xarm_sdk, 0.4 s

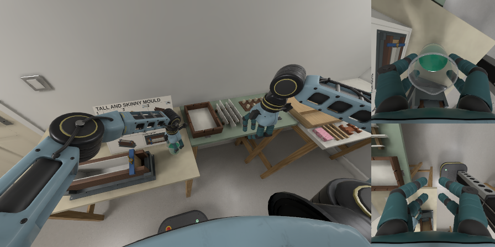R 347 -342 1176, 0 0 -100, -100 1 0, 20, tips 19 -18 131, 19 18 131, -19 18 131, -19 -18 131. L 487 -39 962, 0 0 -100, -91 -42 0, 55, tips 19 36 131, 19 -36 131, -19 -36 131, -19 36 131. Base. Head -13 50. Camera 129 -20 1573, 62 -15 -77, -23 -97 0
right.set_servo_cartesian([347.2, -342.0, 1176.0, 179.9, 0.0, -90.4])
right.set_gripper_position(151)
right.move_thumb(18.6, -18.1, 131.1)
right.move_index(18.6, 17.9, 130.9)
right.move_middle(-18.6, 18.2, 131.2)
right.move_ring(-18.6, -18.1, 131.2)
left.set_servo_cartesian([487.1, -38.6, 961.8, -179.8, 0.1, -65.3])
left.set_gripper_position(419)
left.move_thumb(18.8, 35.6, 130.8)
left.move_index(18.6, -35.7, 131.0)
left.move_middle(-18.6, -36.1, 130.9)
left.move_ring(-18.6, 36.2, 130.8)
base.move(0.0, 0.0, 0.0)
head.move(-13.4, 50.2)

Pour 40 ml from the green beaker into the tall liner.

right.set_servo_cartesian([347.1, -341.8, 1176.1, 179.9, 0.0, -90.4])
right.move_thumb(18.6, -17.6, 131.3)
right.move_index(18.6, 17.9, 130.8)
right.move_middle(-18.6, 18.7, 131.3)
right.move_ring(-18.6, -18.4, 131.2)
left.set_servo_cartesian([487.2, -39.0, 1005.9, -179.8, 0.1, -65.3])
left.set_gripper_position(305)
left.move_thumb(18.6, 25.3, 129.3)
left.move_index(18.6, -18.1, 128.0)
left.move_middle(-18.6, -19.5, 128.0)
left.move_ring(-18.6, 19.8, 128.1)
base.move(0.0, 0.1, 0.0)
head.move(-13.3, 50.1)
